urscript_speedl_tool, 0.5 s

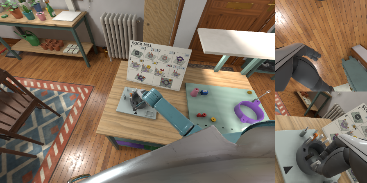R 24 633 381, 0 100 1, -27 -1 96, 2, tips 16 34 124, 16 57 126, 6 45 62. L -254 787 -476, 15 25 -96, 18 -96 -22, 96, tips 15 12 123, 21 -106 124, 4 -106 125. Base. Head -21 54. Camera 1505, 0 81 59, 100 0 0

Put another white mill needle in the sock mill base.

speedl(in_tool([0.000, 0.000, 0.000, 0.00, 0.00, 0.00]), a=5) # right
rq_move(230) # right
set_thumb([0.000, -0.021, 0.002]) # right
set_index([-0.003, 0.025, 0.002]) # right
set_middle([0.000, -0.001, 0.004]) # right
speedl(in_tool([0.000, 0.000, 0.000, 0.00, 0.00, 0.00]), a=5) # left
rq_move(0) # left
set_thumb([0.000, 0.000, 0.000]) # left
set_index([0.000, 0.000, 0.000]) # left
set_middle([0.000, 0.000, 0.000]) # left
set_base([0.000, 0.000, 0.000])
set_head([0.00, 0.00])
